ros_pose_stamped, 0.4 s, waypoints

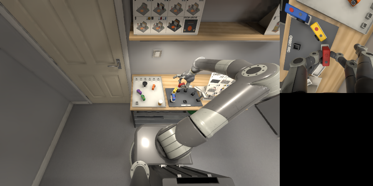R 598 -267 150, 10 13 -99, 94 30 13, 18, tips 0 -23 175, 30 95 176, 0 19 177, -30 96 176. Base. Camera 11 156 890, 55 -1 -84, -1 -100 0
pose: {position: {x: 0.5976, y: -0.2669, z: 0.1502}, orientation: {x: 0.586, y: 0.806, z: 0.082, w: 0.002}}
gripper: {position: 0.0180}
thumb: {thumb_x: 0.0000, thumb_y: -0.0226, thumb_z: 0.1752}
index: {index_x: 0.0303, index_y: 0.0950, index_z: 0.1764}
middle: {middle_x: 0.0000, middle_y: 0.0187, middle_z: 0.1771}
ring: {ring_x: -0.0303, ring_y: 0.0958, ring_z: 0.1762}
base: {forward: 0.0000, left: 0.0000, turn_left: 0.000}

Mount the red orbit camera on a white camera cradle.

pose: {position: {x: 0.5976, y: -0.2669, z: 0.1442}, orientation: {x: 0.584, y: 0.807, z: 0.082, w: 0.002}}
gripper: {position: 0.0030}
thumb: {thumb_x: 0.0000, thumb_y: -0.0067, thumb_z: 0.1690}
index: {index_x: 0.0303, index_y: 0.0952, index_z: 0.1764}
middle: {middle_x: 0.0000, middle_y: -0.0034, middle_z: 0.1681}
ring: {ring_x: -0.0303, ring_y: 0.0957, ring_z: 0.1763}
base: {forward: -0.0002, left: 0.0000, turn_left: 0.000}
